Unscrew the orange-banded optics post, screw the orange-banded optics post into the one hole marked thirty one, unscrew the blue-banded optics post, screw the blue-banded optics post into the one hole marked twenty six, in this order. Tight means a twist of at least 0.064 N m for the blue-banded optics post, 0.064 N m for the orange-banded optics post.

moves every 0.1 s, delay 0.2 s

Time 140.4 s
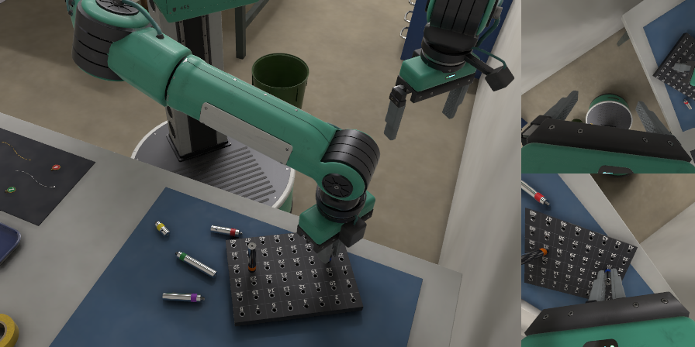C549 R533672358500600501591500541011e452597400 L571638398500600500410499456110e606593484

R499499500500560500500
R499499500500560500500
R499499500500561500500
R499499500500559500500
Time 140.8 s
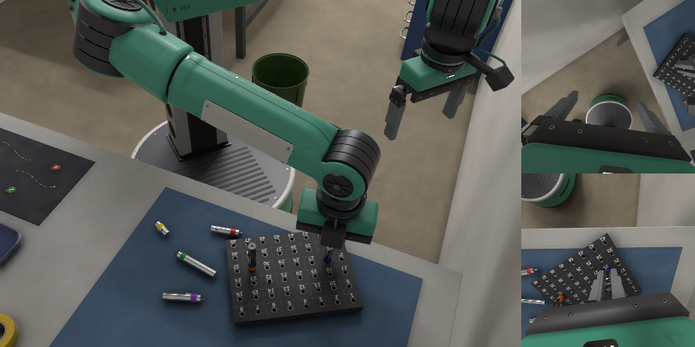C549 R533672358500600501589501454011e453596400 L571638398500600500410499456110e606593484

R499499500500559501500e509496504
R499499500500560501500 Le499505498
R499499500500556500500
R499499500500535500500
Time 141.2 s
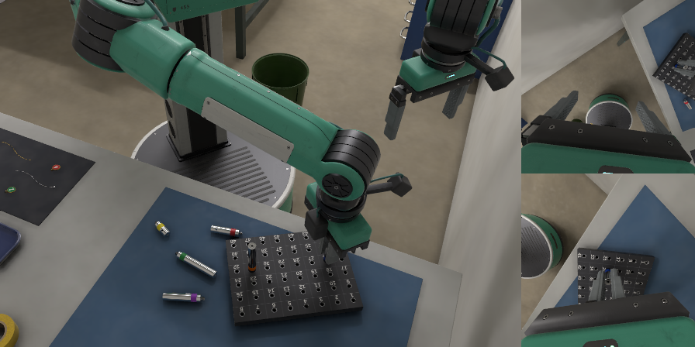C549 R533672358500600501521501402011e454593401 L571638398500600500410499456110e606594484

R499499501500513500500
hold
hold
R499499501500499500510
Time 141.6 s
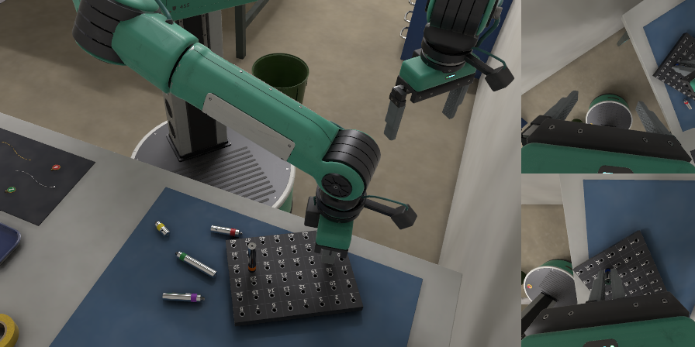C549 R533672358500600501477501403011e454592401 L571638398500600500410499456110e606594484

R499499501500499500509
hold
hold
R499499501500496500500
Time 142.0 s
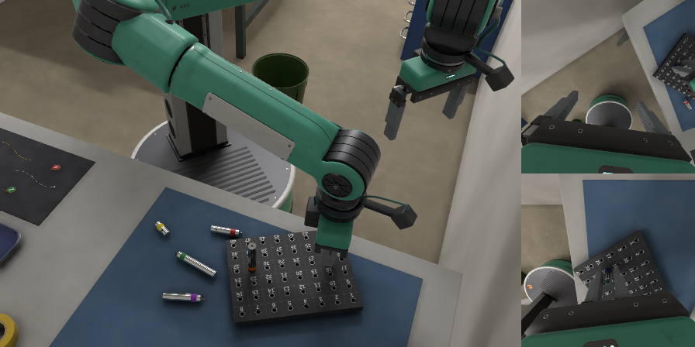C549 R533672358500600501478501402020e454592401 L571638398500600500410499456110e606594484

R499499501500475500500
R499499501500453500500
R498499501500442500500
R499499500500441500500
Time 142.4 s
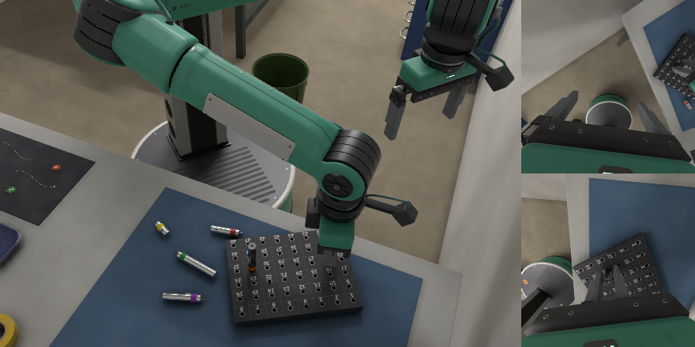C549 R534672358500600501504501400020e454593401 L571638398500600500410499456110e606594484

R499499501500440499500
R499499502500440499500
R498499501500439500500
R499499501500441500500
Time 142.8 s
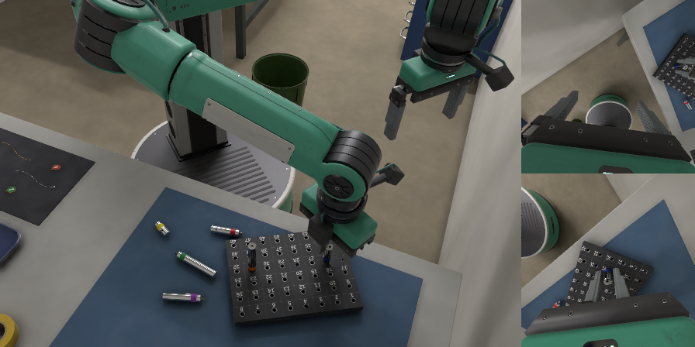C549 R533672358500600502580501440020e453596400 L571638398500600500410499456110e606594484

R500499501500440499500
R499499501500440499500
R498499501500440500500
R498500501500440500500
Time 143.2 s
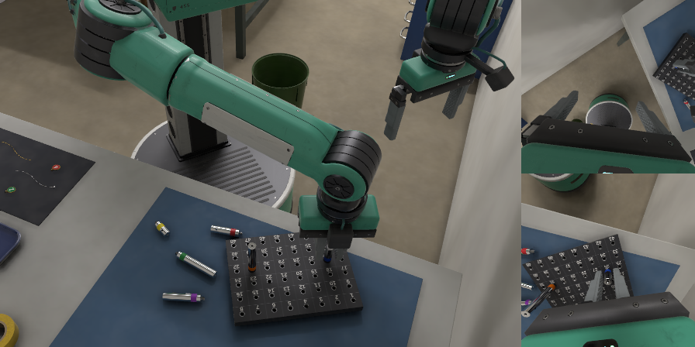C549 R534672358499600502597500524020e452598399 L571638398500600500410499456110e606594484

R499499501500439499500
R499499501500440499500
R499499500500440500500e506504502
R499499501500440500500
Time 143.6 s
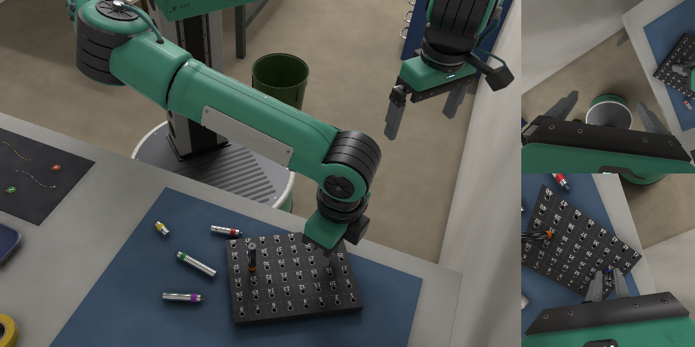C549 R533672358499600502541499591020e451600399 L571638398500600500410499456110e606594484

R499499501501440499500
R499499501501440499500
R499499501500441500500
R499499501500441500500
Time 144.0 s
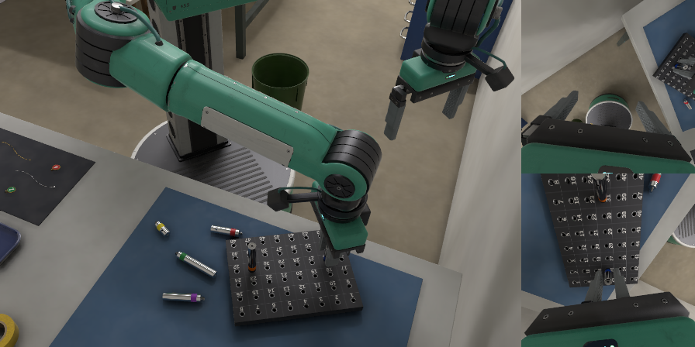C549 R533672357499600502454498589020e452601399 L571638398500600500410499456110e606594484

R499499501500441500500
R499499501500440499500
R499499501500440499500
R499499501500440500500
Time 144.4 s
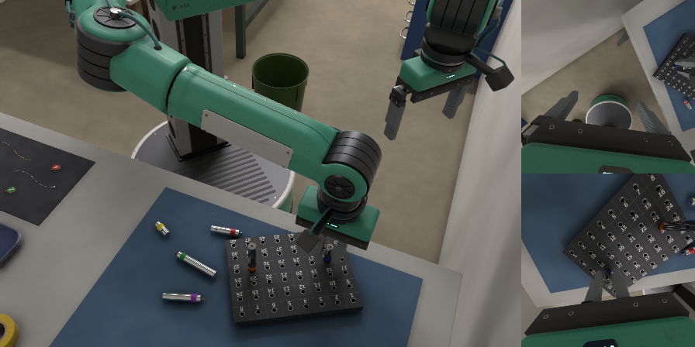C549 R533672357499600501402498520020e451602399 L571638398500600500410499456110e606594484

R499499501500440500500
R500499501501445500480
R499499501500465500500
R499499501500488500500
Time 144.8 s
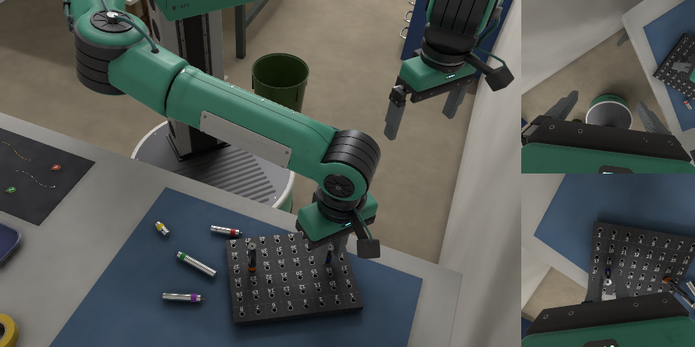C549 R533672357499600501423500436020e451604399 L571638398500600500410499456110e606594484

R498499501500498500500
R498499501500504500500
R498499501500525500500
R498499501500548500500e505498501
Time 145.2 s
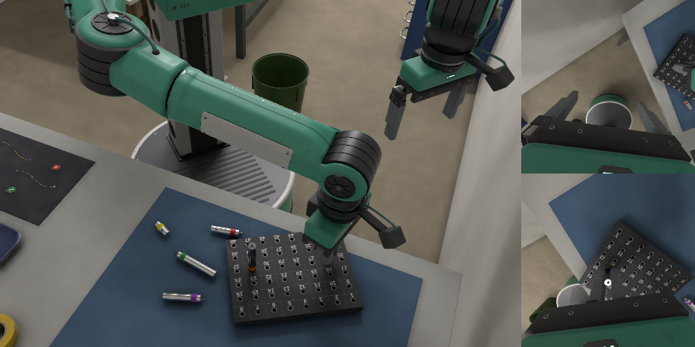C549 R534672357499600501438500422012e451604399 L571638398500600500410499456110e606594484

R498499501500559500500
R498499501499561501500
R499499501500560501500
R499499501500561501500
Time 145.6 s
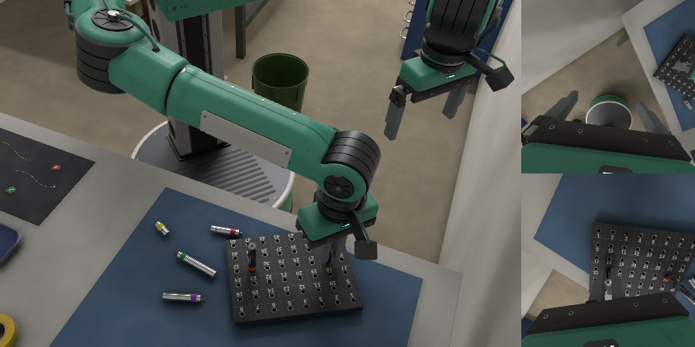C549 R533672357499600501402500479012e451602399 L571638398500600500410499456110e606594484

R499499501499560501500
R499499501499560501500
R499499501500560501500e506497502 Le498501498
R499499501500560501500
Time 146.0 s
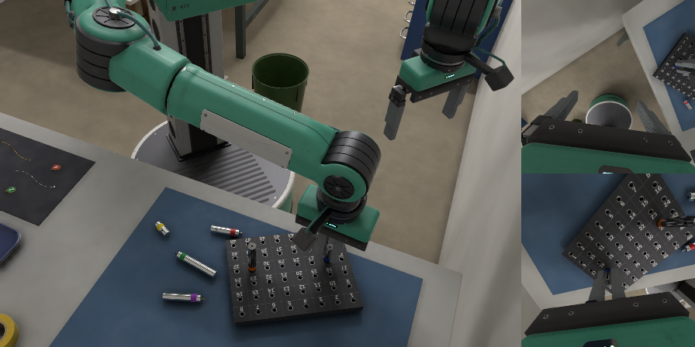C549 R533672357499600501423498564012e451602399 L571638398500600500410499456110e606594484

R499499501500559501500
R499499501500560501500
R499499501500560501500
R499499500500560501500
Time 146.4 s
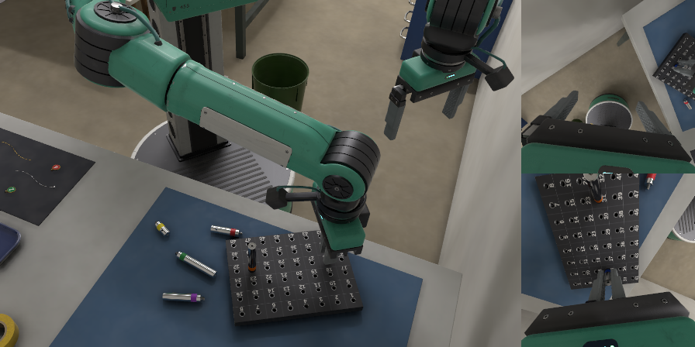C549 R533672358500600502502498600012e451600399 L571638398500600500410499456110e606594484

R499499500500560501500
R499499500500560501500
R499499500500560500500e507496502
R499499500500560500500
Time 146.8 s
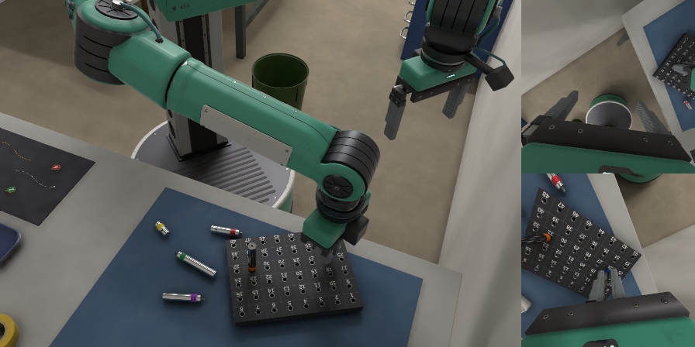C549 R533672358499600502579500561012e452599399 L571638398500600500410499456110e606594484

R499499500500560501500
R499499500500561501500
R499499500500560500500
R499499500500560500500
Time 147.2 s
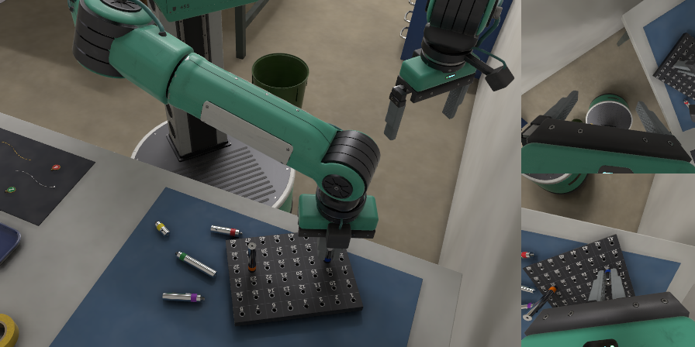C549 R533672358500600502597501476012e453596400 L571638398500600500410499456110e606594484

R499499500500559501500
R499499500500560501500
R499499500500560501500
R498499500500556501500
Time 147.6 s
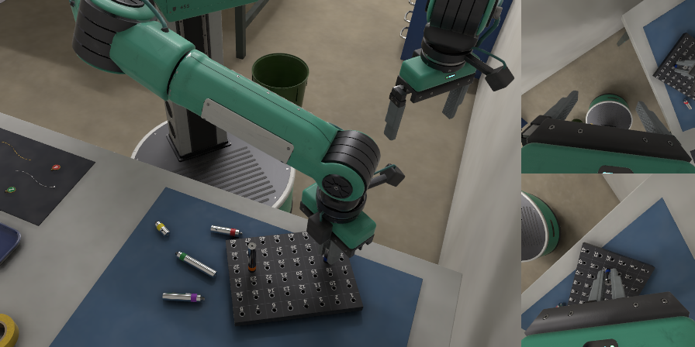C549 R534672358500600501542501409012e453594400 L571638398500600500410499456110e606594484

R498499500500535501500
R498499500500513501500
hold
hold
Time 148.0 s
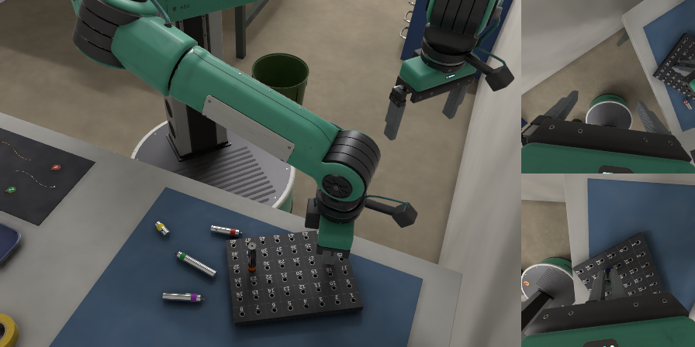C549 R534672358500600501479501402012e454593401 L571638398500600500410499456110e606594484

R498499501500500500510
R498499501500500500509
hold
R499499501500499501500
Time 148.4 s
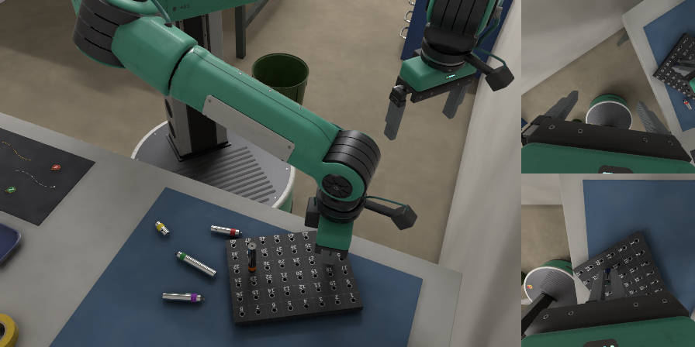C549 R533672357500600501478501403021e453593400 L571638398500600500410499456110e606594484

R500499501500495501500
R499499501500475500500
R499499501500453499500
R499499501500443499500
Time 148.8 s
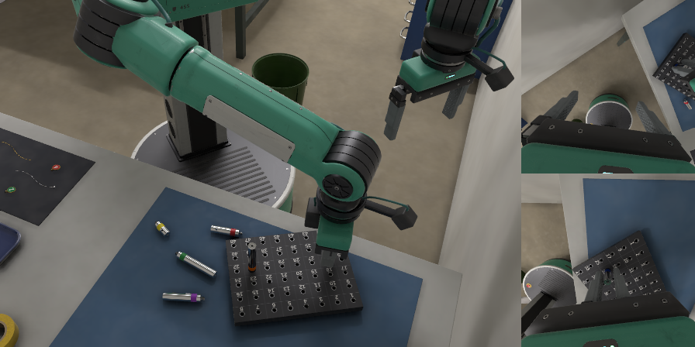C549 R534672357499600501485501401021e454593401 L571638398500600500410499456110e606594484

R499499501500441500500e504507501
R499499501500439500500
R499499501500440500500
R498499501500440499500
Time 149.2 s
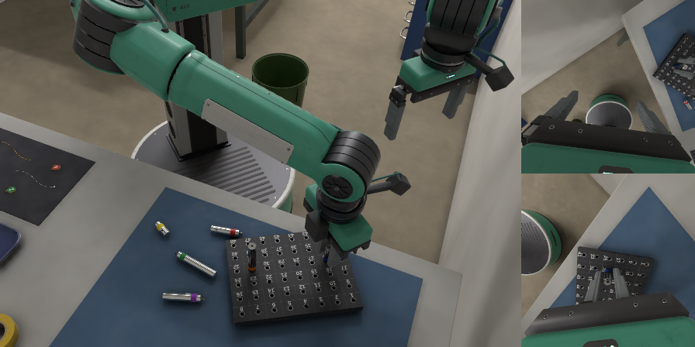C549 R533672357499600501564502423021e453595400 L571638398500600500410499456110e606594484

R499499501500441499500
R499499501500441500500
R499499501500441500500
R499499501500440499500
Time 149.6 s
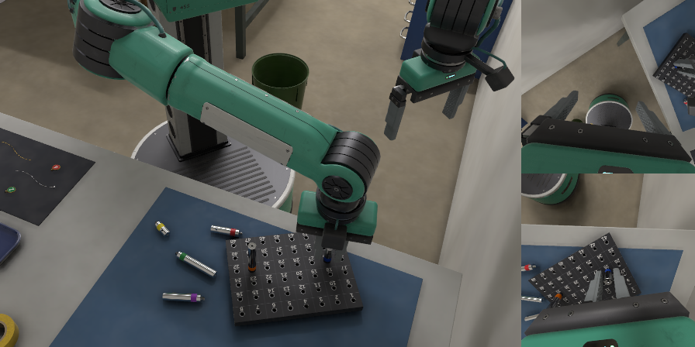C549 R533672357499600502600500503021e453598400 L571638398500600500410499456110e606594484

R498499501500440499500
R499499501500440500500
R499499501500441500500
R499499501500440500500e506504501
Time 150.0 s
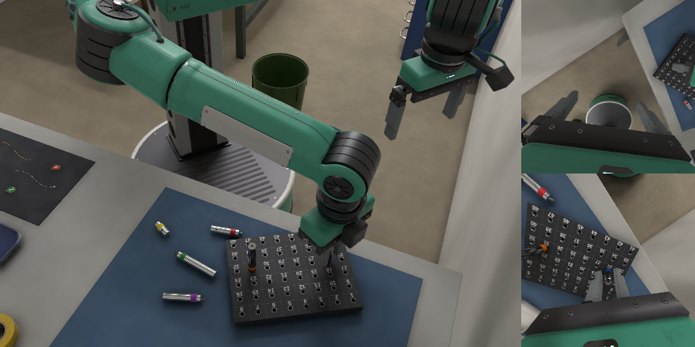C549 R533672357499600502560499580021e452600399 L571638398500600500410499456110e606594484

R499499501501440499500
R499499501501440499500
R498500501500440499500
R499499501500440500500
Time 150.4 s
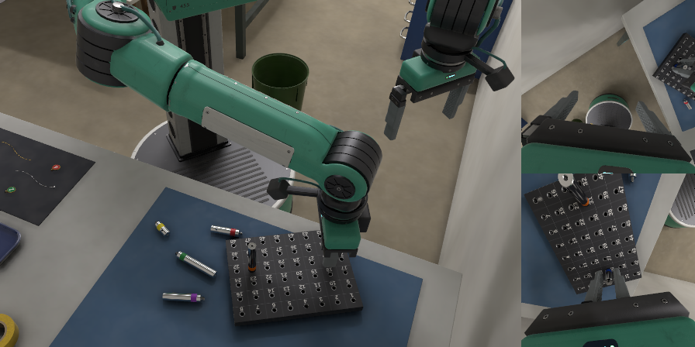C549 R533672357499600502475498597021e452601399 L571638398499600500410499456110e606594484

R499499501500440500500
R500499501500440500500
R499499501500440499500
R499499502501440499500
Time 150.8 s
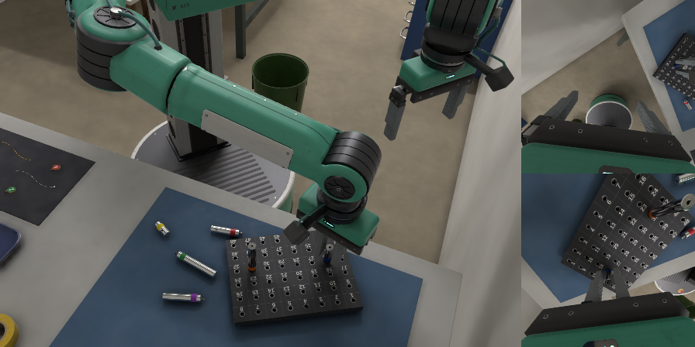C549 R533672357499600501409498541021e451602399 L571638398500600500410499456110e606594484

R498499501500444500480
R499499501500465500500
R500499501500487500500
hold
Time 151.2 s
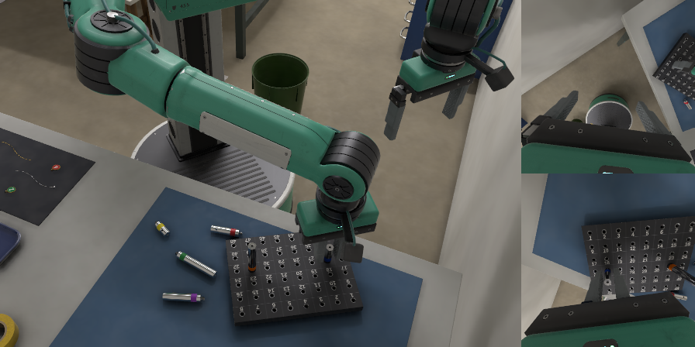C549 R533672358499600501408500461012e451603399 L571638398500600500410499456110e606594484

R499499501500504500500
R499499501500525500500
R499499501500547500500e506498502 Le498500498
R499499501500557500500
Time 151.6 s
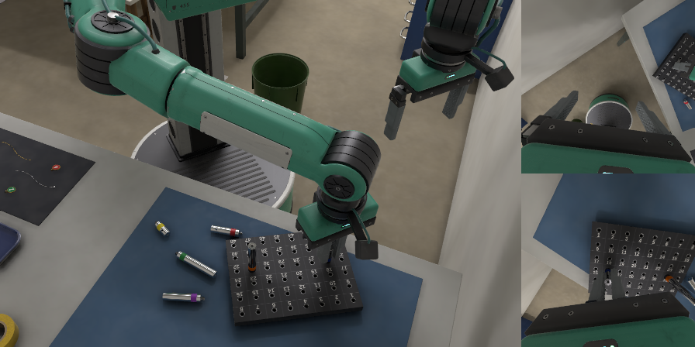C549 R533672358499600501407500463012e451603399 L571638398500600500410499456110e606594484

R499499501500559501500
R499499501500560501500
R499499501500560501500
R499499501500560501500
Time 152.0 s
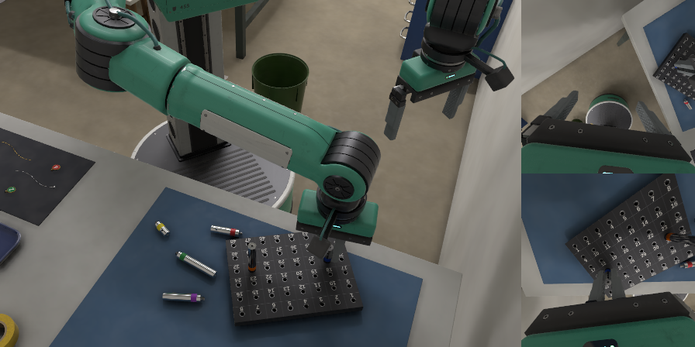C549 R533672358499600501411499545012e451602399 L571638398500600500410499456110e606594484

R499499501500560501500
R499499501500560501500
R499499501500560501500e507497503
R499499501500559501500
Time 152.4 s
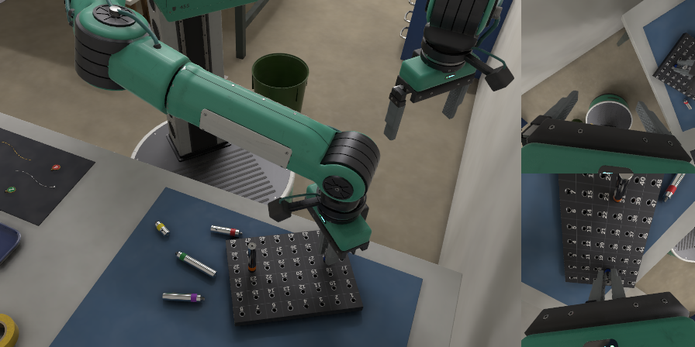C549 R533672358500600502480498598012e451601399 L571638398500600500410499456110e606594484

R499499501500561501500
R499499501500561501500
R499499500500560501500
R499499500501560501500
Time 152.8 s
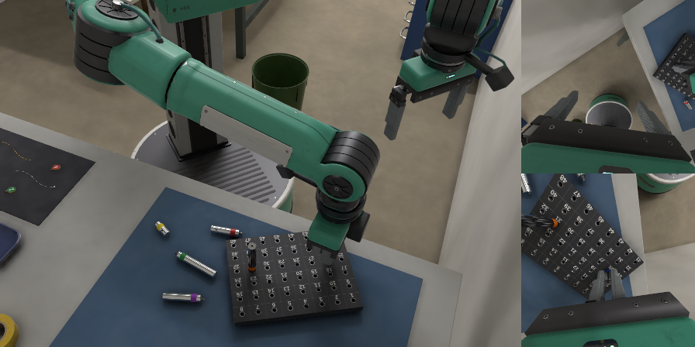C549 R533673358500600501564499577012e452599399 L571638398500600500410499456110e606594484

R499499500500560500500
R499499500500560500500
R499499500500560500500
R499498500500560501500e507497503
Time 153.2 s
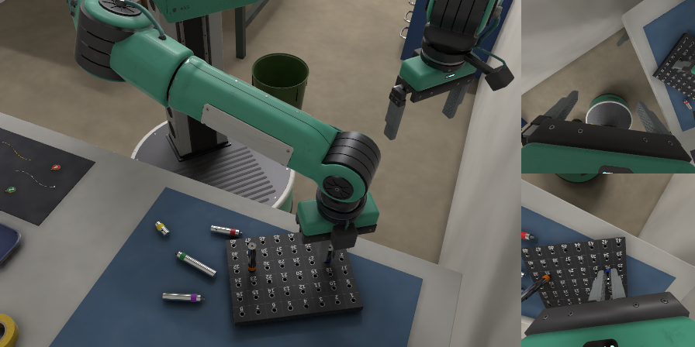C549 R533673358500600502600500499012e452598400 L571638398500600500410499456110e606594484

R499498500500560501500
R499498500499561501500
R499498500499560501500
R499498500500560501500
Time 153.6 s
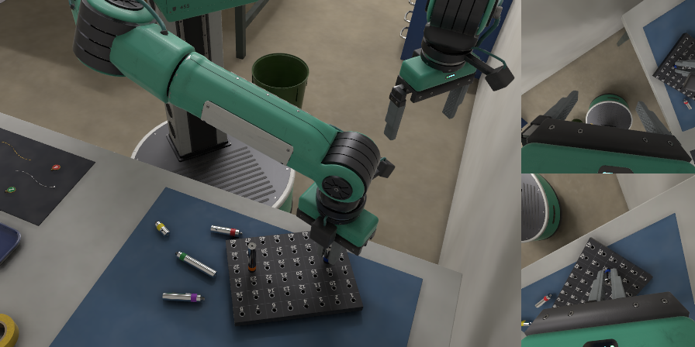C549 R533673358500600502561501421012e453595400 L571638398500600500410499456110e606594484

R499498500500555500500
R499498500500535500500
hold
R499498500500502500500
